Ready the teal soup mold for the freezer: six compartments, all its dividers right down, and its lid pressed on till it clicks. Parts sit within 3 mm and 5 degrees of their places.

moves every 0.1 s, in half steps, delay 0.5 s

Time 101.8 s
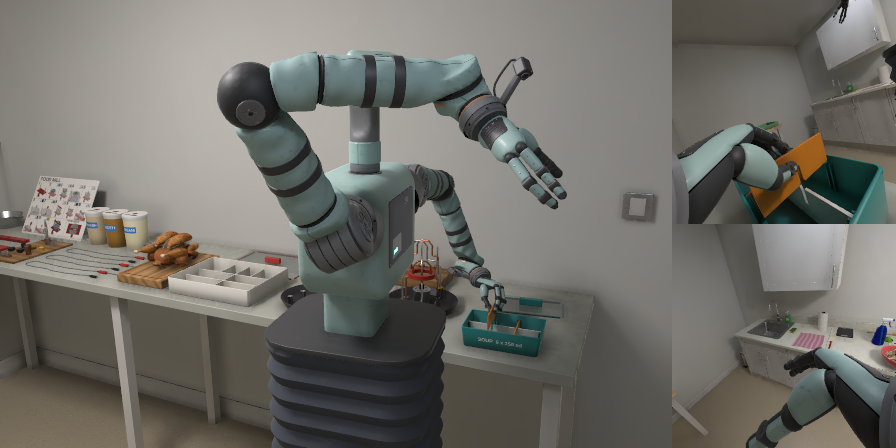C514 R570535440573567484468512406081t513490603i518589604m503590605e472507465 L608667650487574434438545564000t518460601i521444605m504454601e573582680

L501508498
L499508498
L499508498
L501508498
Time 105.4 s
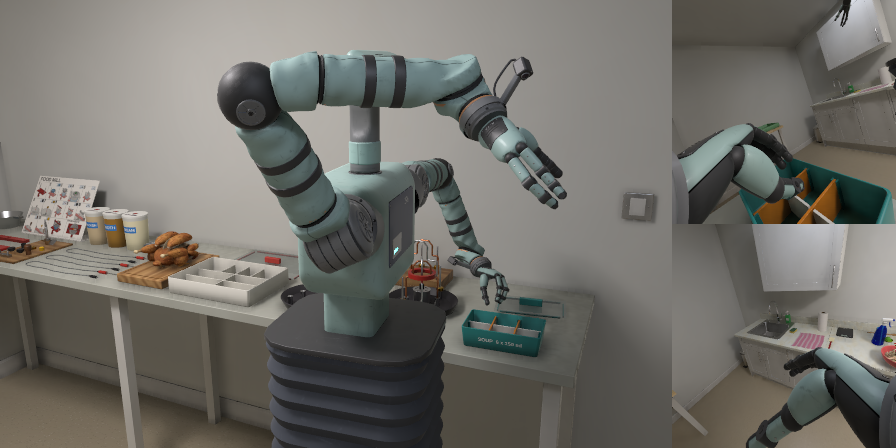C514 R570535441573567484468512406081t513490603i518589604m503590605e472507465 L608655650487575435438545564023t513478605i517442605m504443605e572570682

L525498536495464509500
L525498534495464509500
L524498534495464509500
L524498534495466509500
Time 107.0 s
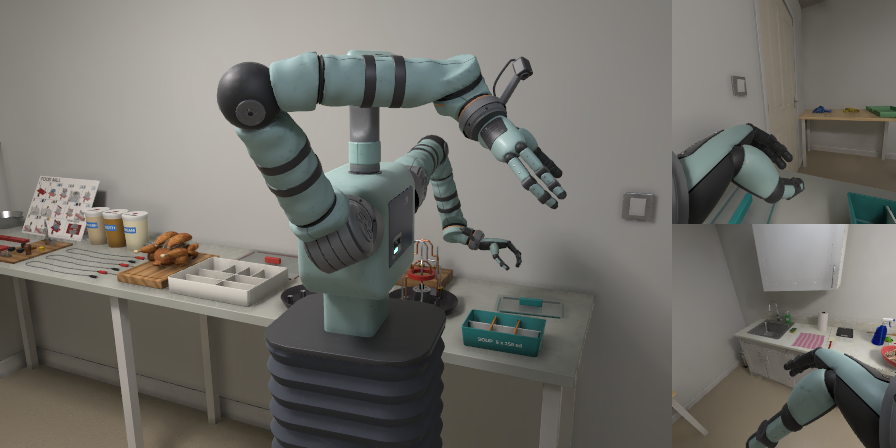C514 R570535441573567484468512406081t513490603i518589604m503590605e472507465 L629642680536567435407525474023t513478605i517442605m504443605e568556682

L524496532495464509500
L526496532497464510500
L526496532497464510500
L526500532495464509500
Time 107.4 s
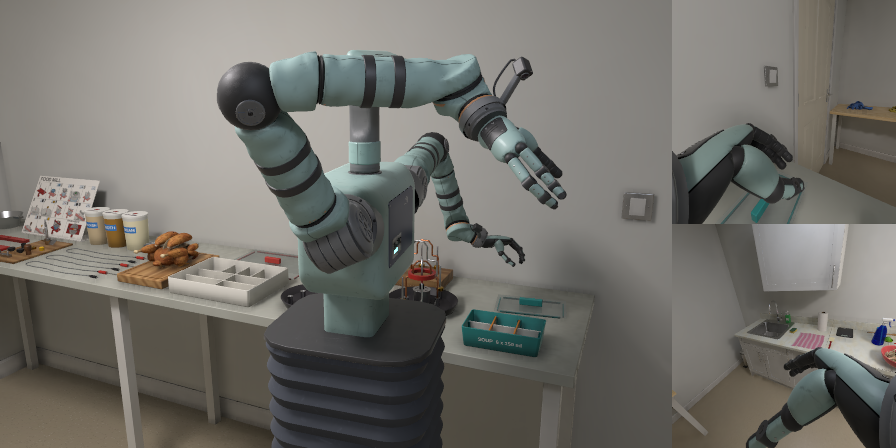C514 R570535440573567484468512406081t513490603i518589604m503590605e472507465 L636642689549568445417517447023t513478605i517442605m504443605e569554681

L526510532495466509500
L519544526498472508500
L513576518498480506500
L506586508499488502500e519580499
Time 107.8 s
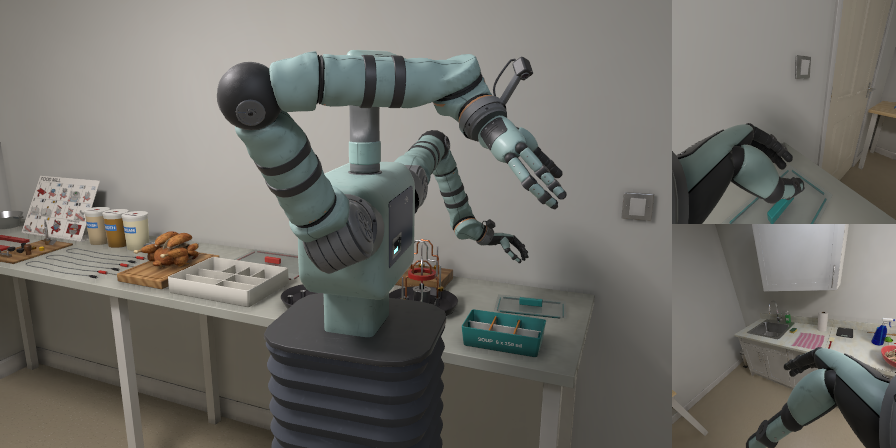C514 R570535441573567484468512406081t513490603i518589604m503590605e472507465 L641642696556569455431510428023t513478605i517442605m504443605e569553681

L501580502
L501560498
L497540497502500501500
L497516497
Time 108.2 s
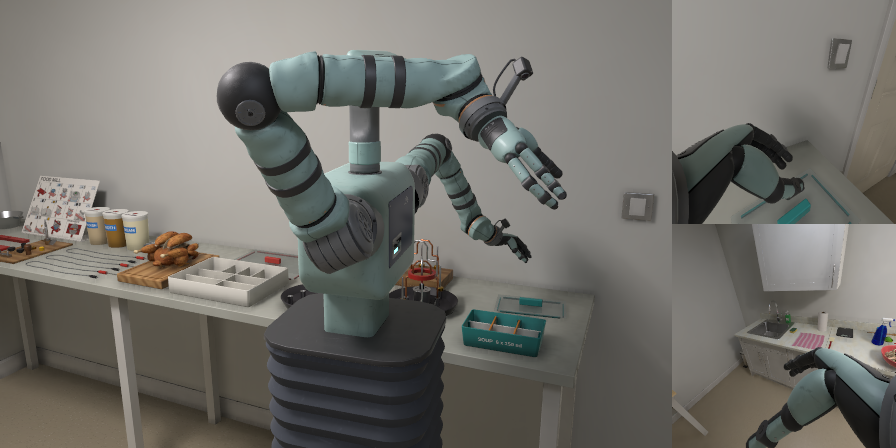C514 R570535440573567484468512406081t513490603i518589604m503590605e472507465 L647649704561572468452502412023t513478605i517442605m504443605e572562682

L499502498
hold
hold
hold
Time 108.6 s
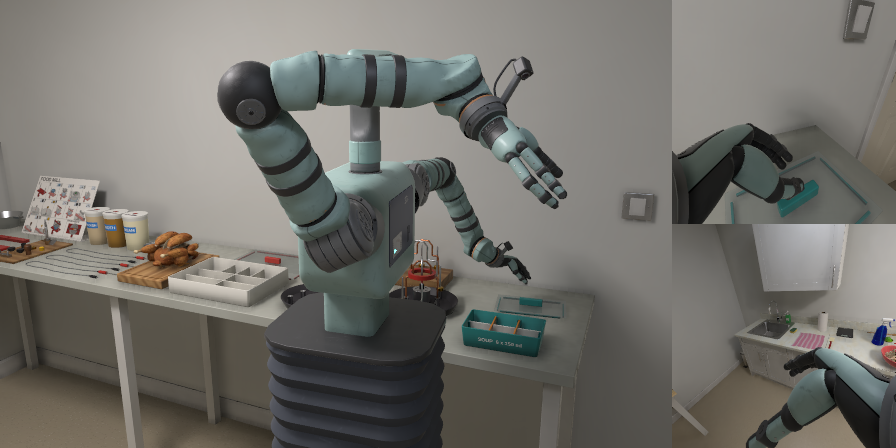C514 R570535441573567484468512406081t513490603i518589604m503590605e472507464 L648664705562572470455501411023t513478605i517442605m504443605e574573681

L507514496t500505500i500495500m500495500
L514532496t500508500i500493500m500493500
L516542494
L514544494
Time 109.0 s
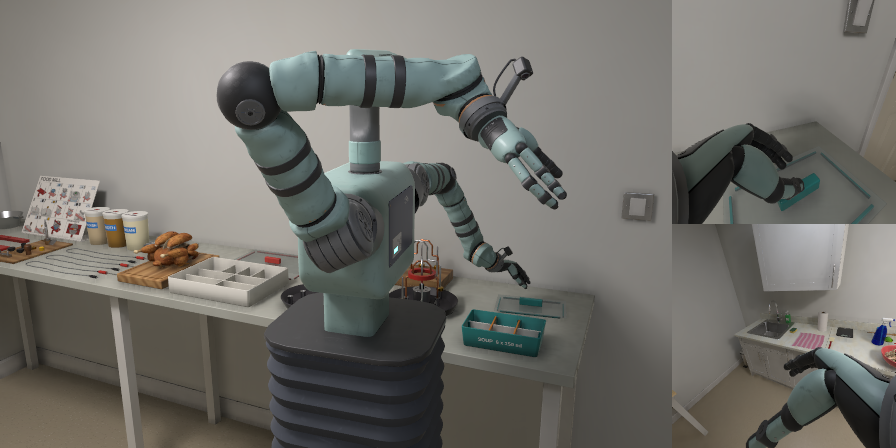C514 R570535440573567484468512406081t513490603i518589604m503590605e472507464 L648667705562573470455502411023t513478605i517442605m504443605e574576680

L510536495
L506528495m500499500
L503514497
hold
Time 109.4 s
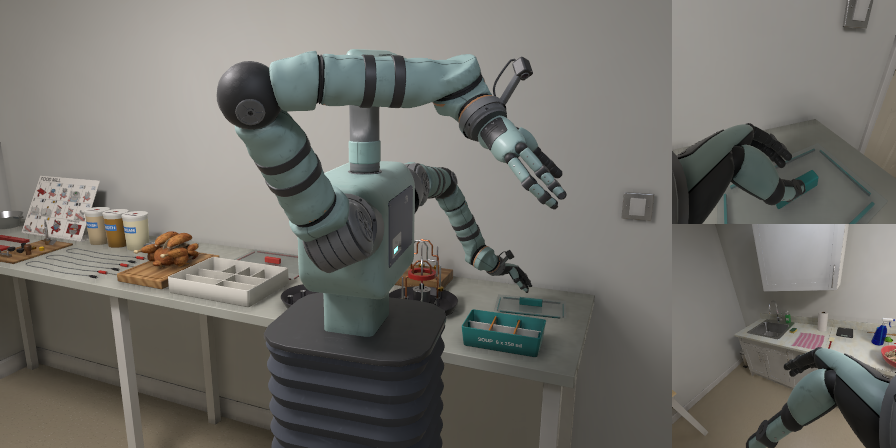C514 R570535440573567484468512406081t513490603i518589604m503590605e472507464 L650672705562573470455502411033t513483605i517437605m504438605e575584678

hold
hold
hold
Lt501490500i501505501m500505501
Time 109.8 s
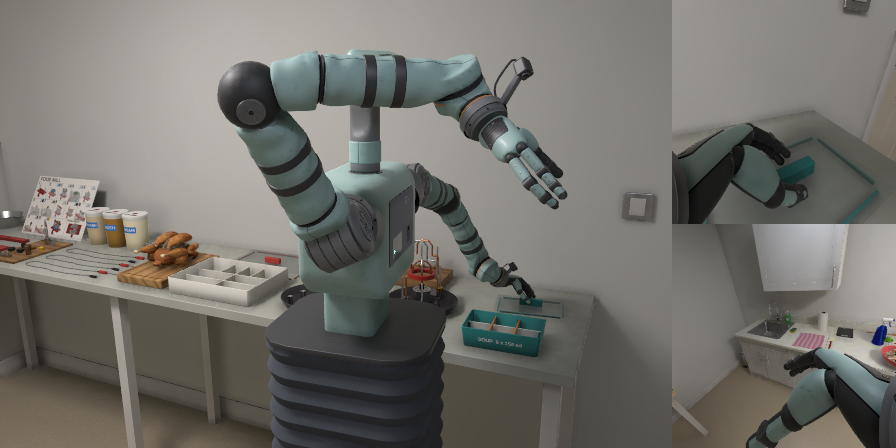C514 R570535441573567484468512406081t513490603i518589604m503590605e472507464 L652680704562573470455501411038t513486605i517436605m504436605e576592675

Lt501488499i501510498m500509497
Lt501488499i501510498m500509497
Lt501488499i500510498m500509497
Lt501489499i500509498m500508497
Lt501489498i499509497m500508497
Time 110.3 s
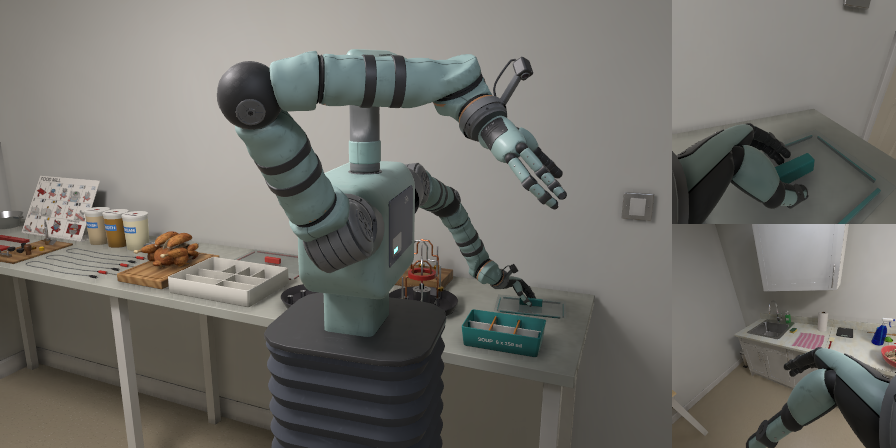C514 R570535440573567484468512406081t513490603i518589604m503590605e472507464 L652680704562573470455502411035t513484605i518436606m504436606e576592675

Lt501486496i499509497m500508497
Lt500485496m500508496
Lt499484495m500508495
hold
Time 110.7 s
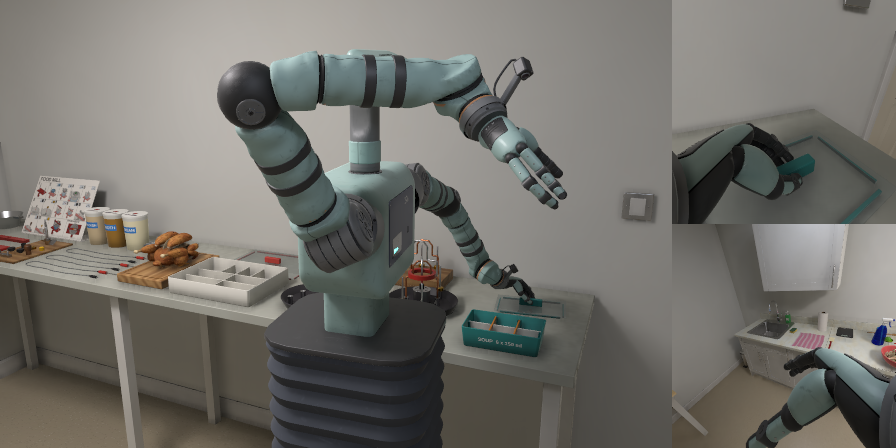C514 R570535440573567484468512406081t513490603i518589604m503590605e472507464 L652680704562573470455502411012t514472604i519447604m504447602e576592675

Lm501508496
hold
L498494499
L498476499
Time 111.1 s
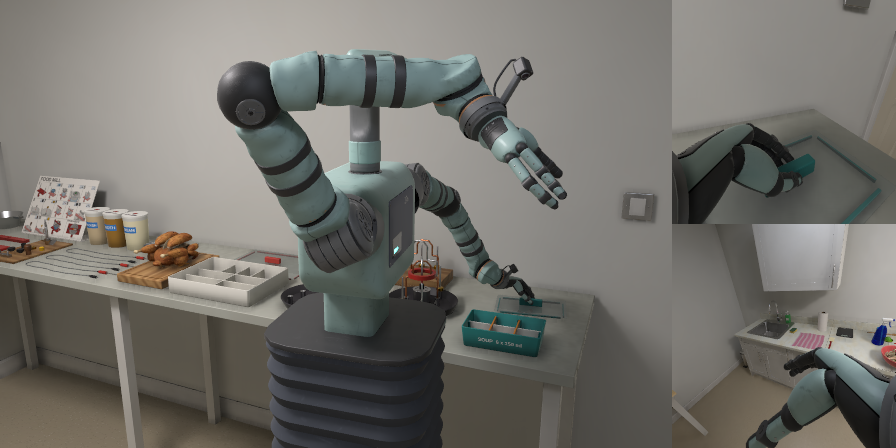C514 R570535440573567484468512406081t513490603i518589604m503590605e472507464 L652680704562573470455502411011t514472605i518448604m503450601e576592675

L501454498
L501430498
L497412495
L487406480
